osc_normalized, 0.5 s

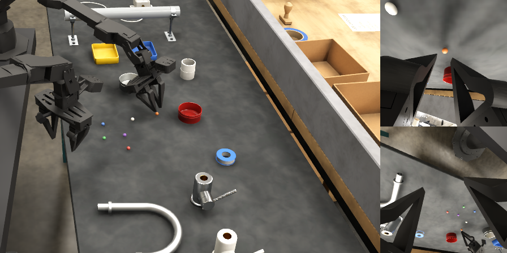R 314 -226 130, 0 1 -100, -70 71 0, 66. L 568 46 32, 38 -32 -87, 64 77 0, 24. Camera 384 -1267 977, 17 78 -61, 99 -14 9

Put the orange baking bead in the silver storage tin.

[0.000, -0.001, 0.002, 0.000, 0.000, 0.000, -0.99, -0.004, 0.000, -0.057, 0.005, 0.002, 0.001, 0.27]
